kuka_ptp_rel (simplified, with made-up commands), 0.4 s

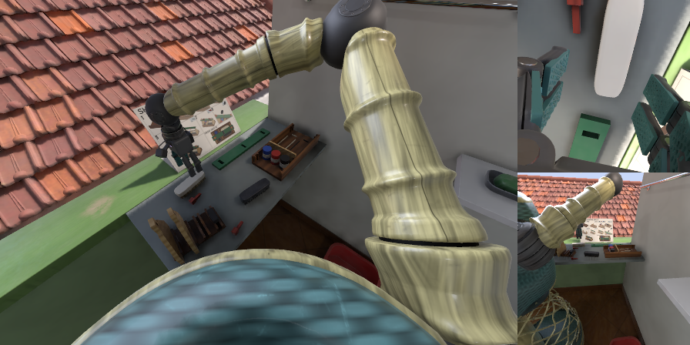R joints 117 2 68 100 -66 -67 -49, 594 243 126, 1 -1 -100, 68 73 0, 72. Torso joints 643. Base. Camera 128 -3 609, 66 -3 -75, -5 -100 0

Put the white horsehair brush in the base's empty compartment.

PTP_REL {A1 -1.54, A2 -2.34, A3 -0.24, A4 -1.27, A5 -0.97, A6 1.07, A7 -3.83}
